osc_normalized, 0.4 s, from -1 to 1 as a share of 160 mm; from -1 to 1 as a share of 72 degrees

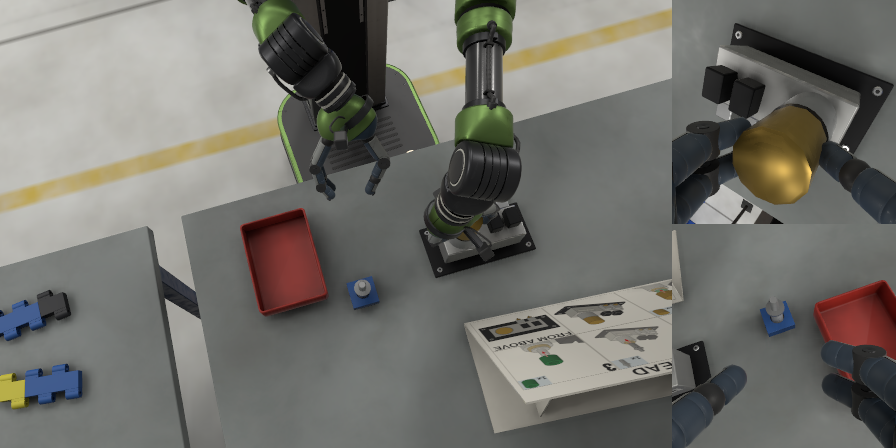R 517 -175 210, 59 -20 -79, -32 -95 0, 47, tips 0 -33 145, 12 32 147, -12 32 147. L 619 -6 135, -8 37 -93, 16 -91 -37, 41, tips 0 29 144, 12 -28 146, -12 -29 146. Base. Camera 868 -265 1044, -34 5 -94, 33 94 -6

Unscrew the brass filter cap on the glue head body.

[0.001, 0.002, 0.000, 0.000, 0.000, 0.000, 0.25, 0.000, 0.000, 0.000, 0.000, 0.000, 0.000, 0.000, 0.000, 0.000, 0.012, 0.008, 0.022, 0.001, -0.003, 0.444, 0.59, 0.000, 0.000, 0.000, 0.000, 0.000, 0.000, 0.000, 0.000, 0.000, 0.001, 0.001, 0.001]
